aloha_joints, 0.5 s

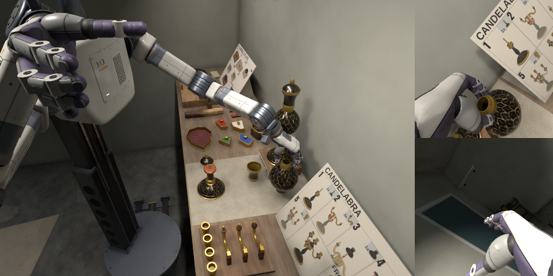R joints 66 69 -16 128 20 -99 135, 493 -452 802, 100 -1 2, -1 -100 0, 96, tips 15 -12 123, 21 106 124, 4 106 125, -13 107 122, -28 104 102. L joints 52 11 -52 59 19 -63 43, 720 91 185, 0 0 -100, -100 -4 0, 34, tips 15 -22 124, 24 -71 125, 6 -71 125, -10 -40 59, -21 -40 53. Torso joints 885. Base. Camera 665 -672 884, -25 75 -62, 96 28 -5
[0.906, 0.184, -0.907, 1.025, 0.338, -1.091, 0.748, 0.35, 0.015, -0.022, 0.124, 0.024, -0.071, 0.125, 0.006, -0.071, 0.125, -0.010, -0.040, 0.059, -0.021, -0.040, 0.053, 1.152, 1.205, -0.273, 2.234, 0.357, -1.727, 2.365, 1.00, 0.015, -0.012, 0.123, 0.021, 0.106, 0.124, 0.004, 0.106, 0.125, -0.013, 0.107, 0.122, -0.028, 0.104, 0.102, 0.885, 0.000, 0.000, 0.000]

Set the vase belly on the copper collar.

[0.795, 0.324, -0.909, 1.629, 0.255, -1.555, 1.026, 0.20, 0.019, -0.063, 0.108, 0.021, -0.050, 0.119, 0.005, -0.050, 0.117, -0.011, -0.042, 0.057, -0.021, -0.041, 0.052, 1.154, 1.205, -0.272, 2.234, 0.360, -1.729, 2.363, 1.00, 0.015, -0.012, 0.123, 0.021, 0.106, 0.124, 0.004, 0.106, 0.125, -0.013, 0.107, 0.122, -0.028, 0.104, 0.102, 0.884, 0.000, 0.000, 0.000]
